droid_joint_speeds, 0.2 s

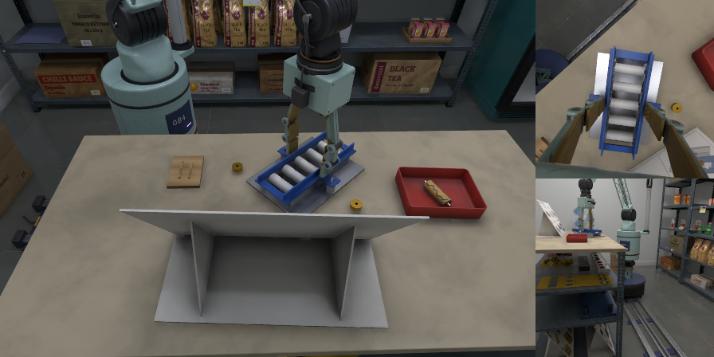R joints 12 31 109 0 41 -89, 728 -143 917, 0 0 -100, 98 -22 0, 96. Torso joints 18. Base. Camera 997 -743 1495, -38 59 -71, 84 55 1

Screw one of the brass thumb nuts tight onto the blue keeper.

[0.00, -0.02, -0.01, 0.00, 0.03, 0.00, 0.45, 0.000, 0.000, 0.000, 0.00]
